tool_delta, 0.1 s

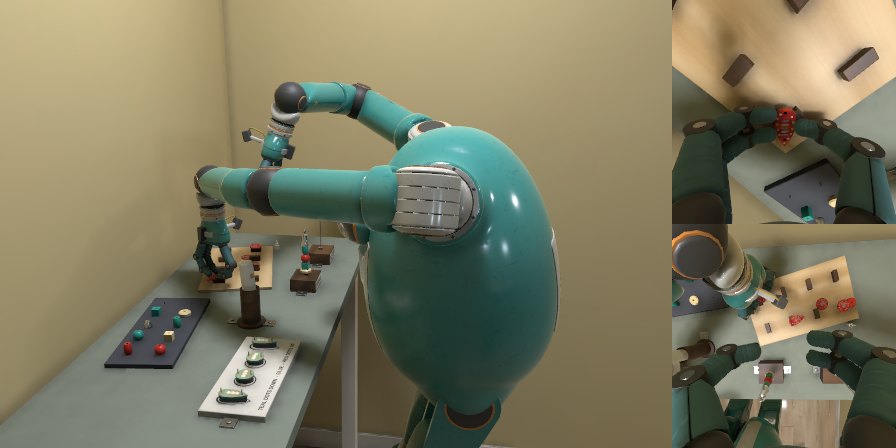R -183 365 1431, -34 94 2, 15 3 99, 45, tips 0 -32 130, 12 30 131, -12 30 131. L -288 557 1377, -1 100 0, 75 0 -67, 16, tips 0 19 129, 12 -15 131, -12 -15 131. Base. Camera 577, 0 30 95, 100 1 0

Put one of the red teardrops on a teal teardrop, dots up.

R500500500500500500501t500500500i500500500m500500500 L500500500500500500485t500496498i500504498m500503499
